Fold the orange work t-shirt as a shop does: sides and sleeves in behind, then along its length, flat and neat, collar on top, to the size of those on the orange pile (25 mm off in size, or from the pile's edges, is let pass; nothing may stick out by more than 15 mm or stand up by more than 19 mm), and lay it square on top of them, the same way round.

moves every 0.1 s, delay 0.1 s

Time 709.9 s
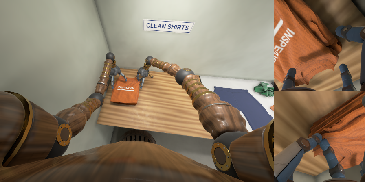C560 R508722417468594490406468491000t500495681i616500677m500513682r384500677e573612338 L441712411504599486402506517149t500559679i638500662m500391676r407500685e425651317 E505560

L499500496501490500500t500498499m500486493r506500500
L498500495501488500500t500496498m500487493
L498500496501487500500t500495497m500487492r504500500
L497501495501486499500t500496498m500490494r505500500
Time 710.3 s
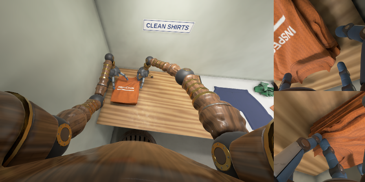C560 R508722417468594490406467491000t500495681i616500677m500513682r384500677e573612338 L441712410506599487400506502165t500558678i638500662m500373668r416500685e426653314 E505560

L497501494501485499500m500492495
L497500495501484500500m500495497r504500499
L497500495501484500500m500496498r504500499
L498501494501484500500r504500499
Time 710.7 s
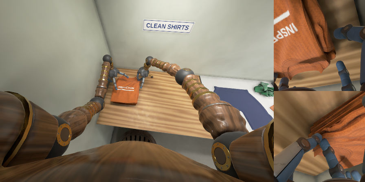C560 R508722417468594490406467491000t500495681i616500677m500513682r384500677e573612338 L439713408509599491403507479172t500554676i638500662m500362662r421500685e426656311 E505560

L497501494501484500500r504500499
L498501495501485500500r505500499
L498501495501487500500r505500499
L498500496501488500500r504500499
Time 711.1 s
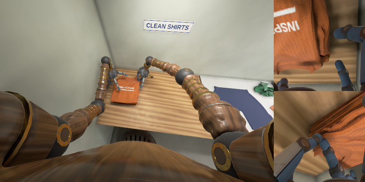C560 R508722417468594490406467491000t500495681i616500677m500513682r384500677e573612338 L438714406511599495411508455175t500554676i638500662m500359660r427500684e427659306 E505560

L498500496501489500500r504500499
L499499497501491500500r504500499
L499500497500494500500r504500498
L500500497500497500500r504500498
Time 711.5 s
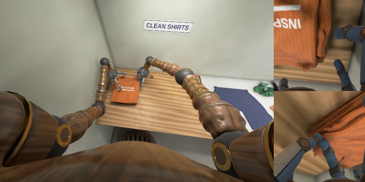C560 R508722417468594490406468491000t500495681i616500677m500513682r384500677e573612338 L437714405512599498420509441175t500554676i638500662m500360661r432500682e428661303 E505560

Lr504500498
Lr505500498
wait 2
Lt500501500
L500499500
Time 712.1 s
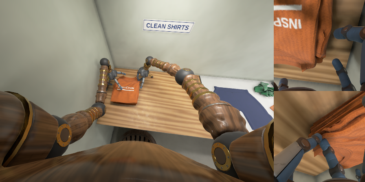C560 R508722417468594490406468491000t500495681i616500677m500513682r384500677e573612338 L437714405512599498421509439174t500554676i638500662m500360661r440500679e428661302 E505560

hold
hold
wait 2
L501503499
L501506499
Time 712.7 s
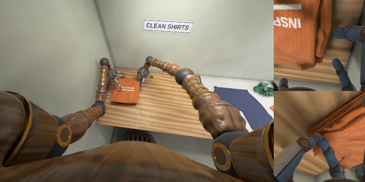C560 R508722417468594490406468491000t500495681i616500677m500513682r384500677e573612338 L437714405512599498421509439175t500554676i638500662m500360661r440500679e428661303 E505560

L501509498
L501511498
L501513499
L500512499
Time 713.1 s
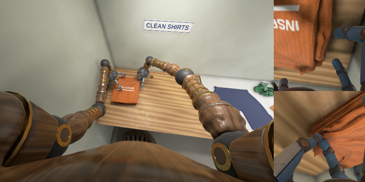C560 R508722417468594490406468491000t500495681i616500677m500513682r384500677e573612338 L437718405512599498421509439175t500554676i638500662m500360661r440500679e429661302 E505560

L500510499
L501507499
L501503499
hold
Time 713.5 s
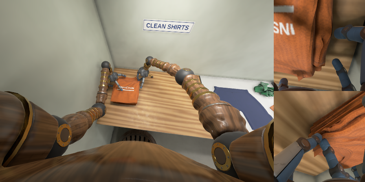C560 R508722417468594490406468491000t500495681i616500677m500513682r384500677e573612338 L437723405512599498421509439175t500554676i638500662m500360661r440500679e429661301 E505560

hold
hold
L503499499
L505499498
L507499498
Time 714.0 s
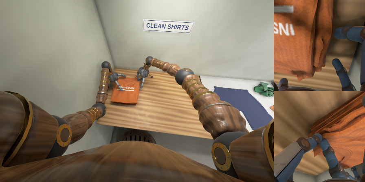C560 R508722417468594490406468491000t500495681i616500677m500513682r384500677e573612338 L437724405512599498421509439175t500554676i638500662m500360661r440500679e429661301 E505560

L507499498
L507498498
L508498498
L507497498
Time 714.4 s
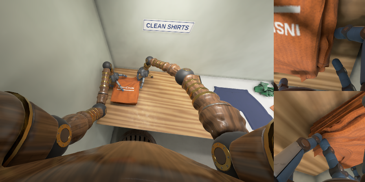C560 R508722417468594490406468491000t500495681i616500677m500513682r384500677e573612338 L440724405512599498421509439175t500554676i638500662m500360661r440500679e430662301 E505560

L506497498
L506496498
L506496498
L505495499
